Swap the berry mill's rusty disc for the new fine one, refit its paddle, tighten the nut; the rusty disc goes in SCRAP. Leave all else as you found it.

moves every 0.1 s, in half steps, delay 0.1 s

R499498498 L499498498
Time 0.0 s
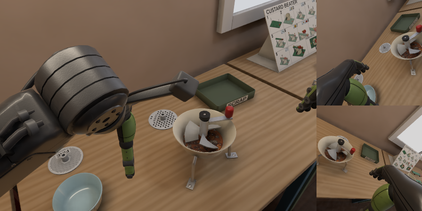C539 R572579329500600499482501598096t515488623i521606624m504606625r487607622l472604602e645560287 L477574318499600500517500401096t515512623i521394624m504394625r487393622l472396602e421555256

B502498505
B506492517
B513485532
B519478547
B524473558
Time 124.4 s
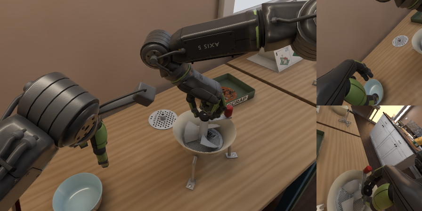C539 R520596361503600500600497492022t515529624i524566626m506566626r490543556l478542551e562533340 L462583322500600500537500407040t515481625i524426625m506426625r490460566l479460559e431556237

R504498498500404500500t500494500i500505500m500505500r500499502l500499501e537464494
R504500498500392500500r500498506l501498505
R504498498500390500500t500498500i500501500m500500499r500499504l500499504
R505498498500392500500r500497504l501498504
R505498498502392499500r500498504l501498503e585486514
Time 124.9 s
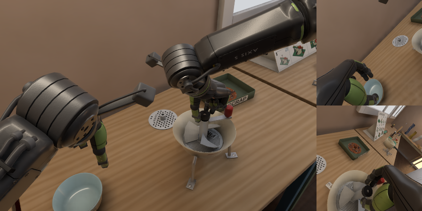C539 R520596361501600502562498578034t515523624i524571626m506571625r490542560l478540555e574525340 L462583322501600500537500407040t515481625i524426625m506426625r490460566l479460559e431556237

R504498498502392499500l501499503
R504498498500392500500
R504498500500392500500r500500502l500500501e610532525
R504498500502394499500l500500501
R504498498502400499500r500501501l500500501
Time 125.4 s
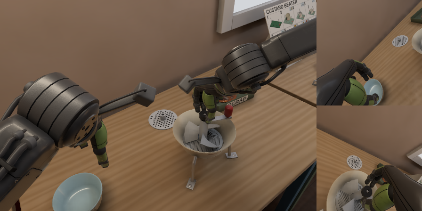C539 R520596361499600502464498593033t515523624i524571626m506571625r490539565l479539558e601527346 L462583322500600500537500407040t515481625i524426625m506426625r490460566l479460559e431556237

R504500500500406500500r500501501
R504500500500412500500e560550512
R503500501500420500500
R501498502500426500500e522560521
R500498500501450502500
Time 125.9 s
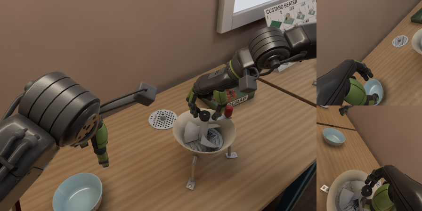C539 R521596361498600501409498542033t515523624i524571626m506571625r490540566l479539559e620541350 L462583322500600500537500407040t515481625i524426625m506426625r490460566l479460559e431556237

R502500499500480500500
R501498497500496500500
R501498497
Rt500504500i500495500m500497501
Rt500511500i500494500m500489501
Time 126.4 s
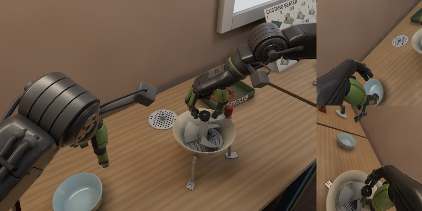C539 R521596361497600500402497520032t515523624i524571626m506571625r490540566l479539559e622547352 L462583322500600500537500407040t515481625i524426625m506426625r490460566l479460559e431556237

R501498497500504500500i500493500m500490500
R501498497500518500500t499504500i499498499m500500499
R503500497499534498500t500509497i499494498m500494497r500500499
R501500497499554498500t503520492i498489496m500488494r500500497l501501498
R501498497500572500500t505529487i497483494m499481492
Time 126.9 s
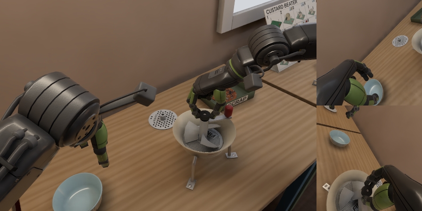C539 R521596361498600501406498533023t514529625i524566626m506568626r490540566l479539559e621545352 L462583322500600500537500407040t515481625i524426625m506426625r490460566l479460559e431556237

R501498497500582500500i497484495r500500497l501501497e457468497
R499498498498592501500t504528489r500500497
R499496498498600501500t503528489m500484493r500500497l500500498
R499496498500606500500r500500497l500500498
R499498498500610500500
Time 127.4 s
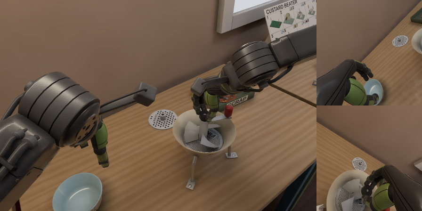C539 R521596361499600501458499591020t516530624i524565625m505565625r490540561l479540556e607535350 L462583322500600500537500407040t515481625i524426625m506426625r490460566l479460559e431556237

R499498498500610500500r500501497l500501498e391466472
R500498500500610500500
R500496500501610502500l500501498e405494475
R500498500499610503500t503529488r499501498l500501498
R500498500498608501500
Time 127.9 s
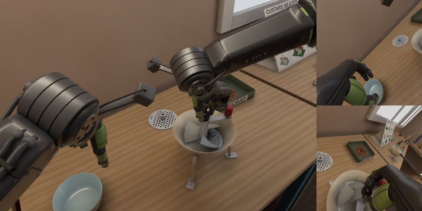C539 R520596361501600502566497575020t515530624i524565625m505565625r490541557l478541552e579528344 L462583322500600500537500407040t515481625i524426625m506426625r490460566l479460559e431556237

R500498500498608501500
R502498499499608503500e451526494
R502496499501602502500e458510484
R500496500500562500500
R502496499499520503500
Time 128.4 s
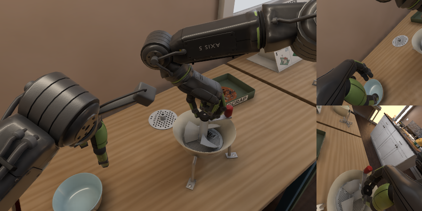C539 R520596361503600500599497488020t515530624i524565625m505565625r490542556l478542551e563534341 L462583322500600500537500407040t515481625i524426625m506426625r490460566l479460559e431556237

R502496499
hold
Rt502522492i498488496m501488495r500501500
R500496500500498500500t501508498i499496499m500496499
R500496500500494500500t500499500i500501500m500501500r500499500
R500496500500478500500t500497500i500503500m499502500r500499500e500488491
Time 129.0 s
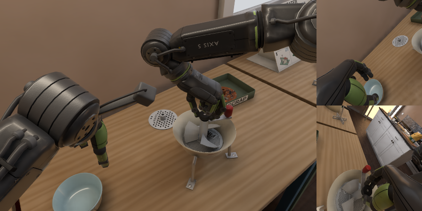C539 R520596361503600499599497485021t515530624i524566625m506566626r490542556l478542551e562535341 L462583322500600500537500407040t515481625i524426625m506426625r490460566l479460559e431556237

R502496499501460502500t500495500i500504500m500504500
R504498498502430499500t500494500i500504500m501503499r500500503l501498502
R504498498502404499500t500496500i500502500r500499503l501498505
R504498498500394500500m501500500r500499507l501498505
R505498498500392500500l500499502e565470504
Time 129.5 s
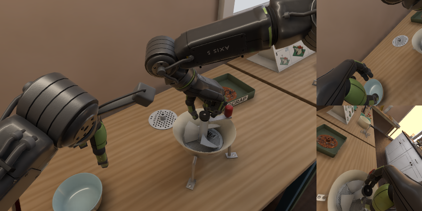C539 R520596361502600501593497536032t515524624i524571626m506571625r490541559l479540553e567529339 L462583322501600500537500407040t515481625i524426625m506426625r490460566l479460559e431556237

R505498498502390499500i499499500r500500504l500500502
R504498498502390499500r500500502l500500502
R504498498500392500500r500500502
R505498498500392500500r500500502l500500502e603514524
R505500498502392499500
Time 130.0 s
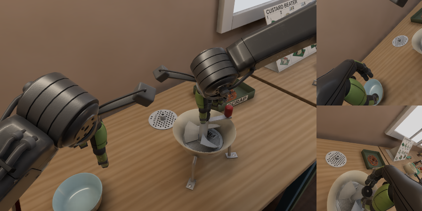C539 R520596361500600502515498599032t515523624i523570626m506570626r490540565l478539558e589525343 L462583322501600500537500407040t515481625i524426625m506426625r490460566l479460559e431556237

R504500498502394499500
R504500500500400500500l501500501
R504498500500406500500e579552515
R504498500500414500500
R503500501500420500500
